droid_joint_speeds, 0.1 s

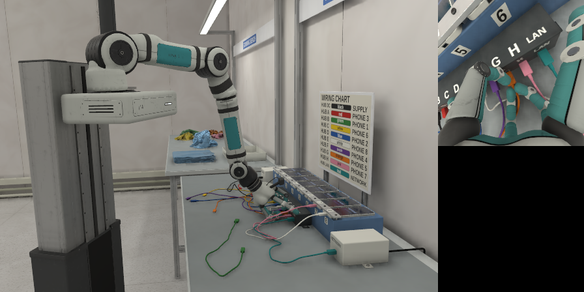R joints -56 86 82 -139 33 -13, 484 459 872, 62 26 -74, -67 -32 -67, 13, tips 0 -14 133, 112 -36 129, 8 12 133, -8 12 132, -112 -36 130. Torso joints 994. Base. Camera 636 -948 1366, -27 95 -16, 96 27 -3

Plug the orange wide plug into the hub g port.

[0.00, 0.03, -0.04, 0.00, 0.08, 0.07, 1.00, 0.000, 0.000, 0.000, 0.000, 0.000, 0.000, 0.000, 0.000, 0.000, 0.000, 0.000, 0.000, 0.000, 0.000, 0.000, 0.000, 0.000, 0.000, 0.00]
